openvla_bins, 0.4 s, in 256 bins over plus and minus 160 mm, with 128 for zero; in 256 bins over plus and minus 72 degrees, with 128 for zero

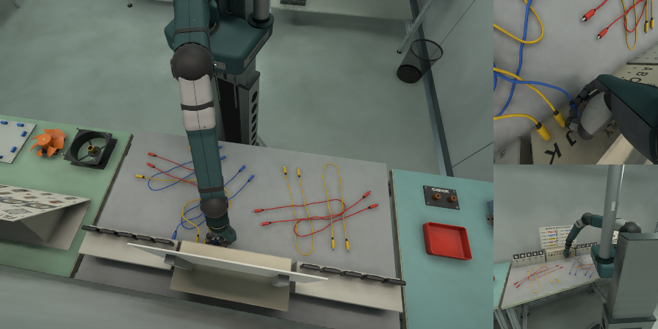R -111 279 867, -55 69 48, 82 32 47, 1, tips 19 34 106, 19 56 109, 6 45 63. Base. Camera 943, -1 -44 -90

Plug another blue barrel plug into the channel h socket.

128 128 128 128 128 128 13 129 115 134 125 143 136 128 128 128 128 128 128
